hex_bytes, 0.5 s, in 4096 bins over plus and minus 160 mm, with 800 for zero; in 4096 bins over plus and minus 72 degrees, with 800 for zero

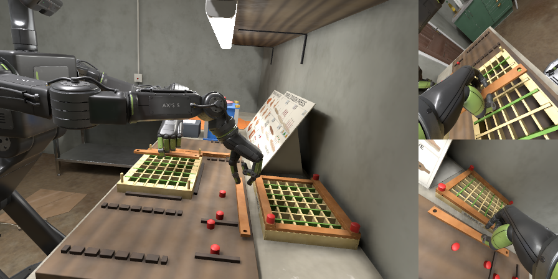R 116 297 636, 0 100 0, 100 0 -6, 7, tips 15 31 124, 15 63 125, 6 43 74, -10 40 66, -22 39 60. L -124 304 799, 1 100 0, 9 0 100, 9, tips 18 -30 107, 18 -63 108, 6 -45 63, -10 -42 56, -22 -41 51. Base. Camera 1232, 2 28 96, 100 -7 0

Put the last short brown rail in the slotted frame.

7F47FF801800800800EE380080080080080080080080080080080080080080080080A260842802801810FFF800800800800800800800800800800800800800800800800800800
